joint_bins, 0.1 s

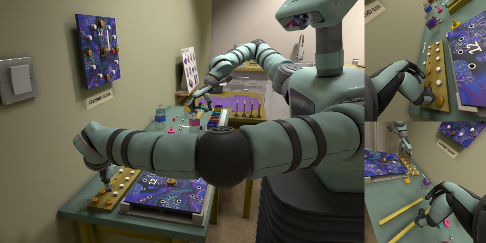R joints 109 103 -93 140 -110 49 -137, 417 -208 138, -7 25 -97, 96 29 0, 16, tips 13 19 90, 14 60 91, 5 36 62. L joints 90 48 -77 60 134 -63 -26, 661 150 38, -1 0 -100, -45 89 1, 14, tips 14 -21 90, 15 -58 92, 5 -37 62. Torso joints 186. Base. Camera 399 702 430, 9 -94 -34, -100 -10 -1

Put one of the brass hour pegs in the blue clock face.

129 128 128 128 129 129 128 51 128 128 128 128 128 128 128 128 128 129 127 124 124 125 134 134 44 128 128 128 128 128 128 128 128 128 127 128 128 128
